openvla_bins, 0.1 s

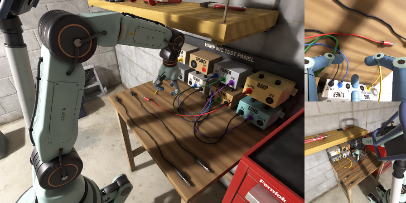R 78 -55 786, 4 67 74, -49 -64 60, 46, tips 0 -34 136, 25 15 133, -26 15 133. Base. Camera 535, -6 -80 -60

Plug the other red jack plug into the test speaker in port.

122 130 134 131 135 161 69 128 129 128 128 128 128 130 128 128 128 128 128
